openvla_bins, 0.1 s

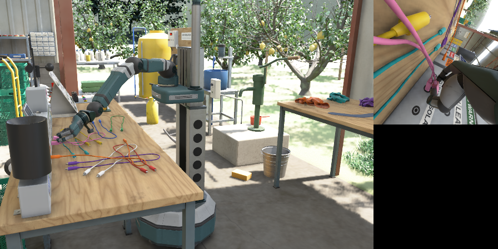R -564 64 1422, -86 45 -24, 38 26 -89, 6, tips 18 32 107, 19 60 108, 7 44 64. Base. Camera 482, 1 -97 -25

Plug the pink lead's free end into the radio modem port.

129 126 128 128 128 128 0 128 128 128 128 128 128 128 128 128 128 128 128
